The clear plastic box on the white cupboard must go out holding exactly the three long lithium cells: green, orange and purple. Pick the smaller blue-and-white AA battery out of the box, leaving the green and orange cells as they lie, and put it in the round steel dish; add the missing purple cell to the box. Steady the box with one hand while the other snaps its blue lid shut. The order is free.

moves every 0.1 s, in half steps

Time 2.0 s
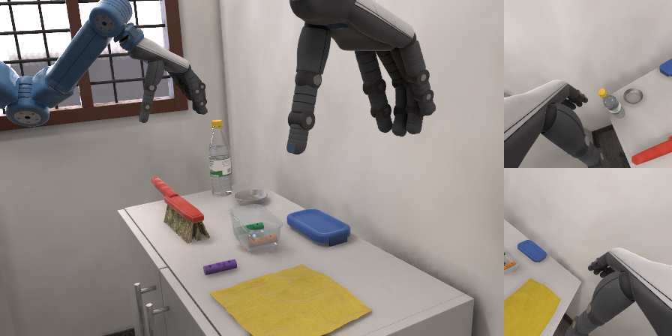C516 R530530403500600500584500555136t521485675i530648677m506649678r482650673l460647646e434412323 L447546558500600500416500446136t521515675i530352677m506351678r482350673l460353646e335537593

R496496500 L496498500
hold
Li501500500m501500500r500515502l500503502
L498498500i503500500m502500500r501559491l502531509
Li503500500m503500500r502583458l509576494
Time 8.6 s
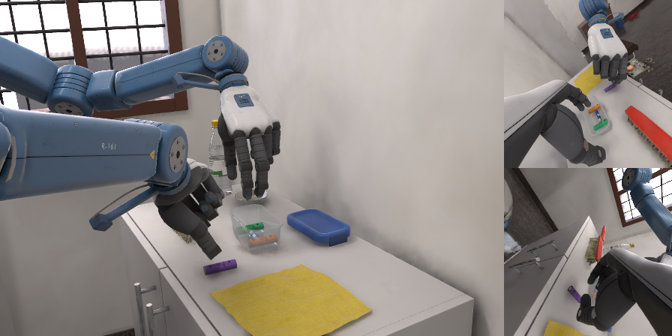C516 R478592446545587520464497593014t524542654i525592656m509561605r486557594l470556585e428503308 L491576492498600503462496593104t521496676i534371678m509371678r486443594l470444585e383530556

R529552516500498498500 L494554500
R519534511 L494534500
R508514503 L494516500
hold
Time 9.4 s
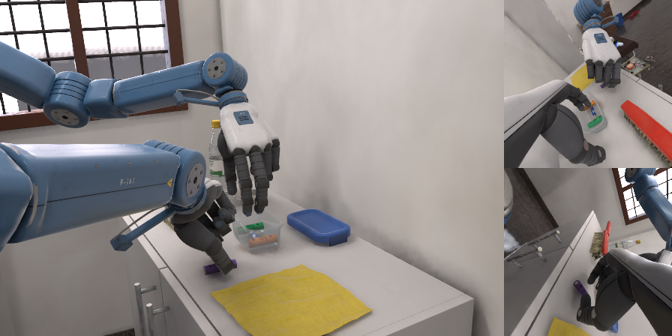C516 R482599448546586521463497593014t524542654i525592656m509561605r486557594l470556585e427513312 L490583492499600503462497593104t521496676i534371678m509371678r486443594l470444585e381533555

R498506500500504500500
R498508500
R498508500
R498510500
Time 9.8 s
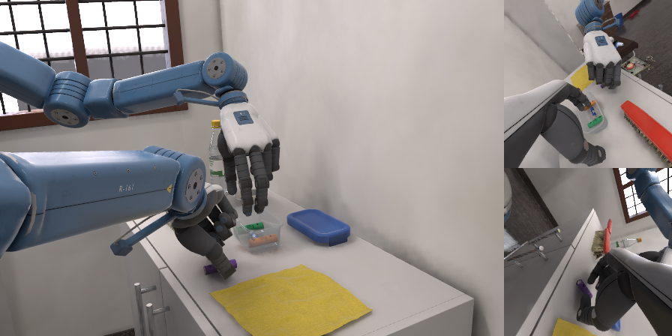C516 R482601448546587520465497594014t524542654i525592656m509561605r486557594l470556585e427515313 L490583492499600503462497593104t521496676i534371678m509371678r486443594l470444585e381533555

R498510500
R498508502
R496508502
R496508500
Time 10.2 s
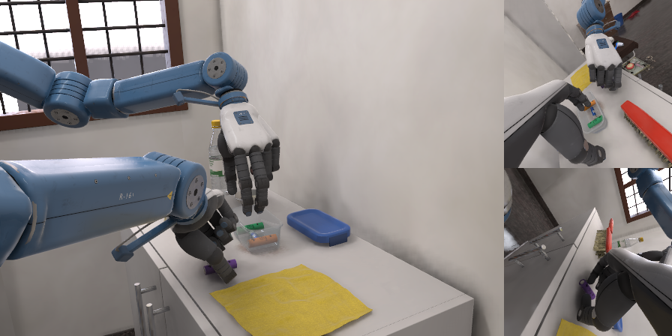C516 R482603448546586520465497594014t524542654i525592656m509561605r486557594l470556585e426517313 L490583492499600503462497593104t521496676i534371678m509371678r486443594l470444585e381533555

R498496500
Rt501500501
hold
R496498500
hold
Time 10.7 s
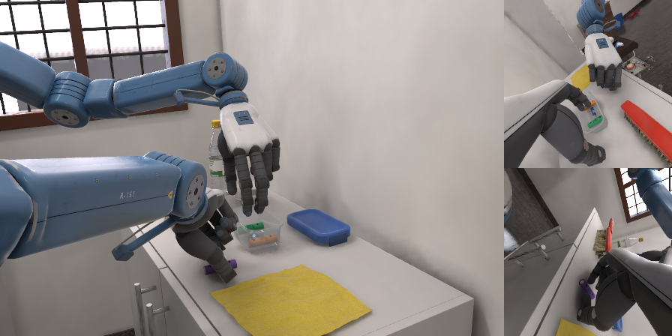C516 R482603448546587520465497594013t524542654i525592656m509561605r486557594l470556585e426517313 L490583492499600503462497593104t521496676i534371678m509371678r486443594l470444585e381533555

hold
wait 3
Rt501503500i500497500 L496510498
Rt500504500i500496500 L496526496500498500500
Rt500504500i500495500 L496542498
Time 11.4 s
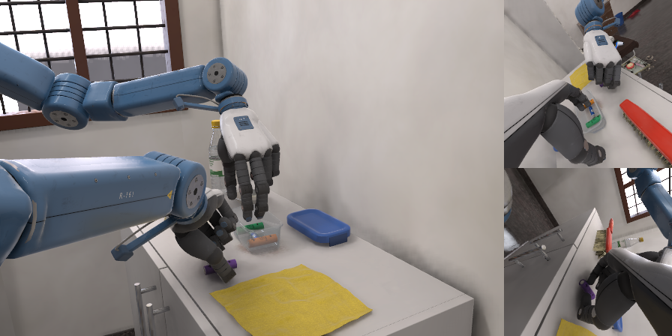C516 R482603448546587520465497594009t524545654i525589656m509561605r486557594l470556585e426517313 L490586492499600503462496592104t521496676i534371678m509371678r486443594l470444585e380534554

Ri500495500 L498546500
R498498500t500502500i500495500 L498540500
Rt500502500i500495500 L498526498
Rt500503500i500495500 L496518500
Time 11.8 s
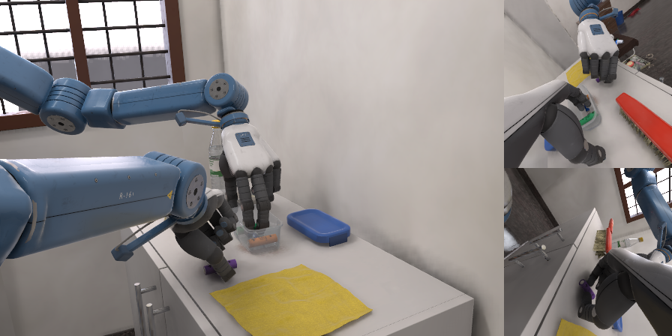C516 R482603448546587520465497594004t524547654i525584657m509561605r486557594l470556585e426516313 L490594492498600503461496592104t521496676i534371678m509371678r486443594l470444585e379537552

Rt501503500i501495500 L496514500
Rt500499500i500499500 L498512500
R498500500t501502499i501497498m500501499r500500499l500500499 L498512500
Rt501506497i501494496m500500496r500500496l500500496 L498516500m501500500
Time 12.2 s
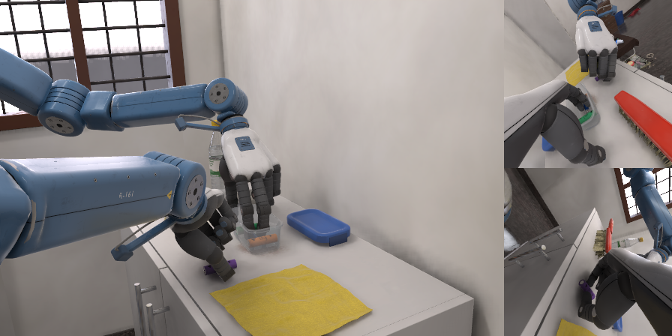C516 R482603448546587520465497594003t524548654i526582656m509562604r486557593l470556584e426516313 L490597491499600502462498592103t521496676i535372678m508371678r486443594l470444585e379538552

Rt501508496i501492496m500500495l501500496 L496518502
Rt501506497i501494497m500500495r500500496l501501496 L496516502
Rt500504499i500496499m500500496r500500496l501501496 Li498499499m502499501
Rt500503499i500497499m500500496r500500496 Li497499499
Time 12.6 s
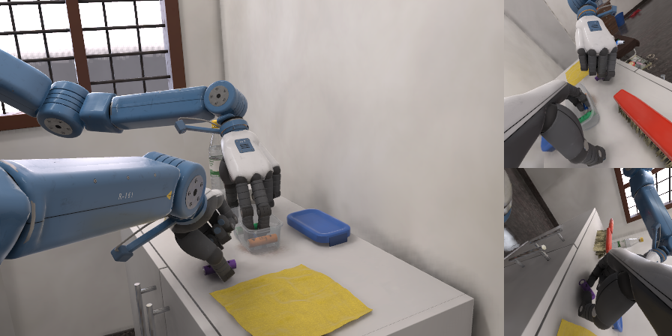C516 R482603448546587520465497594002t524549654i526582656m509562598r486557587l470557578e426517313 L491597491500600501462499592103t521496676i535371678m508372677r486443594l470444585e378539551

Rm500500496r500501496l500501497
Rm500500496r500501496l500501497
Rm500500496r499501496l500501497 Li496499500
R498498500m500501497r499501497l500501497 L496508502m503499502
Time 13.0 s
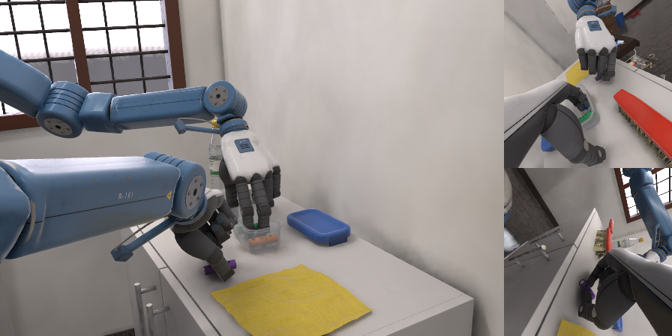C516 R482603448546587520465497594002t524549654i526582656m509562592r486558582l470558575e426517313 L490597491500600501462499592103t521496676i535371677m508372677r486443594l470444585e378539551

R498492500m500501497r499502498l500501498 L496504502i496499501
R498486500 L496496502
R498478500 L496490502m503499501
R498470500m500501500r500502499 L496482502i496500500
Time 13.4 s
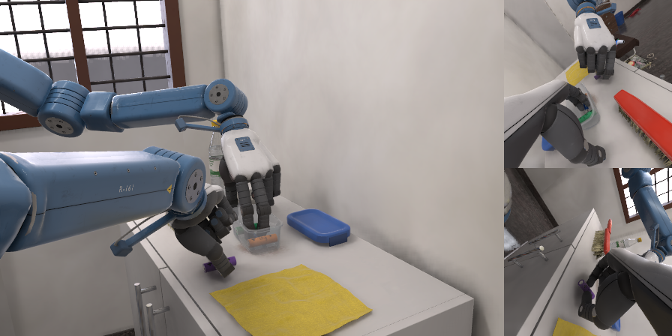C516 R482600448546587520465497594002t524549654i526581656m509563590r486559581l469559573e427515313 L490596492499600502462497592105t521496676i534370678m508370679r486443594l470444585e378539552

R496460500 L496474502m504500500
R496452500 L496470502i496501500
R496446500 L496468500
R498444500 L496466500i496502499m503499499
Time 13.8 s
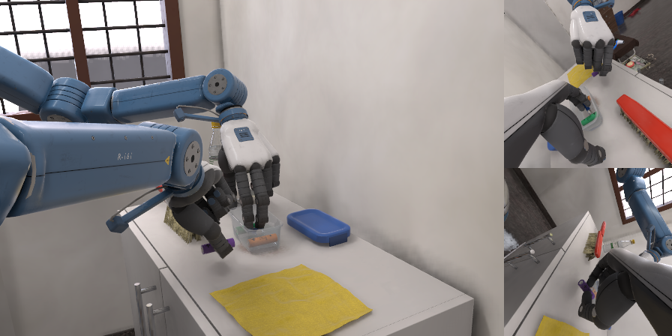C516 R482592448546586520465497594003t524549654i526581656m509564590r486561580l469559573e429509311 L490591492499600503461497592105t521496676i534369678m509371679r486443594l470444585e379537553

R498448500 L498460500
R498456500t501505499i501496499 L498454502i497503499
R498472502t501506498i501495498m500500499 L498454502i497503500
Ri501494498r500501499 L496460502
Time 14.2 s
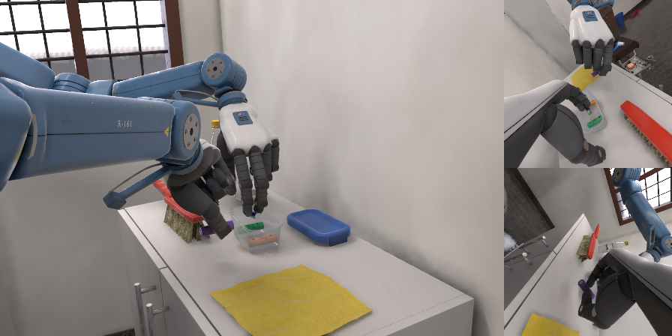C516 R482583448546586520465497594002t524549654i526582656m509564590r486561580l469559573e431502309 L490583492499600503461497592104t521496676i534370677m509372678r486443594l470444585e380534555

R496498500t501507497i501493497l500501499 L498476500i497503501
Rt501508496i501492496
Rt501509496 Li497503501
Ri502491496 Li497504500m503498500
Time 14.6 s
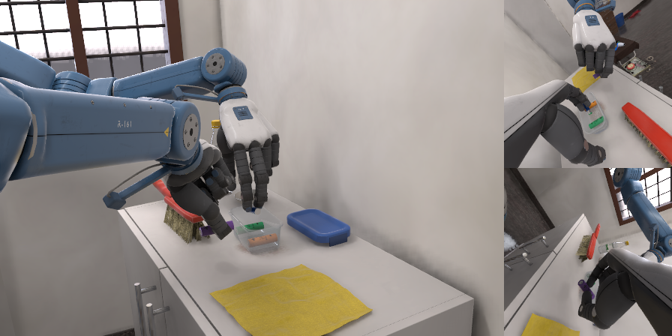C516 R482583448546587520465497594002t524549654i526581657m509564589r486561580l469560572e431502309 L490580492499600503461496592104t521496676i534370678m509372678r486443594l470444585e381533555

hold
Lm503497500
R498498502
hold
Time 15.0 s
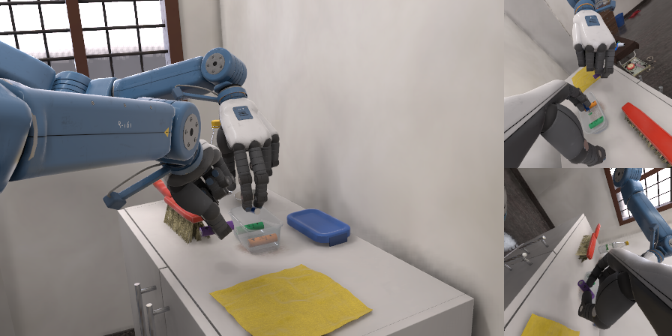C516 R482583448546587520465497594002t524549654i526581657m509564589r486561580l469560572e431502310 L490580492499600503461496592103t521496676i534371678m509372678r486443594l470444585e381533555

hold
Lm503496500
L496496500
hold
R500496506498502502500 L494496506502496500500
R507496514497504508500 L493492514504490500500
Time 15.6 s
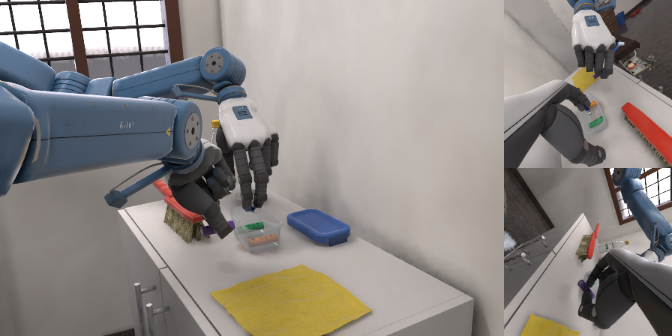C516 R483583449545587519466497594002t524549654i526581657m509564589r486561580l469560572e431503310 L490580493498600504460495591104t521496676i534371678m509372678r486443594l470444585e380533556

R514494527493504514500e509572540 L488488527506482500500i497504500m503496500
R523492539491504523500e518590561 L482486537510474499500
R527490546490506527500i501492496e533590578 L481486545512470499500m503495500e476496540
R529490550488508529500t501510496i501491496 L481484547514468499500
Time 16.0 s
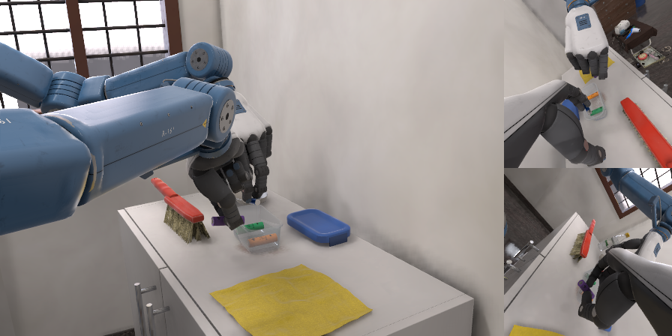C516 R487583456530595512470498595002t524549654i526581657m509564589r486561580l469560572e434519321 L487578501498599511443489581104t521496676i534371678m509371678r486443594l470444585e376534563

R529490550486508531500 L481486549514468499500
R531490550488506531500 L483488547514468499500
R531490550488506529500 L485492547514466499500
R531492550488508529500 L487496547514466501500m503500500
